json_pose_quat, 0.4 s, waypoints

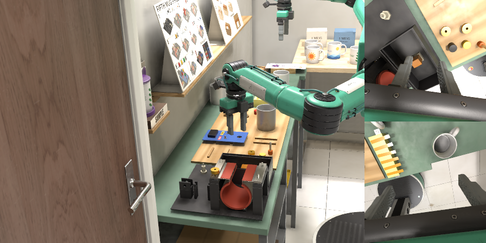R 517 -397 306, 0 0 -100, 0 -100 0, 110. L 511 419 168, 0 1 -100, -60 -80 -1, 43. Base. Camera 69 1851 849, 38 -84 -39, -92 -38 -7
{"right": {"position": [0.517, -0.397, 0.306], "rotation": [0.000, -1.000, 0.000, 0.001], "gripper": 0.110}, "left": {"position": [0.511, 0.419, 0.168], "rotation": [0.004, -0.949, 0.315, -0.001], "gripper": 0.043}, "base": [0.000, 0.000, 0.000]}

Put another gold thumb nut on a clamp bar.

{"right": {"position": [0.517, -0.397, 0.307]}, "left": {"position": [0.511, 0.357, 0.054], "rotation": [0.003, -0.996, 0.091, 0.002]}}
